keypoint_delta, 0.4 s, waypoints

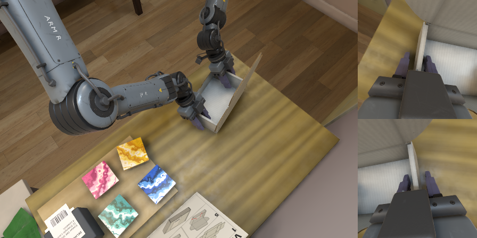R 64 789 337, 48 82 -31, -55 1 -84, 40. L 184 789 521, 48 82 -32, -55 -1 -84, 40. Base. Camera 814, -3 91 41, 100 4 0

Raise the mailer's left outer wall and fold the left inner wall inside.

R499517504495499479495487479 L497517499517501515516489514 B500500500
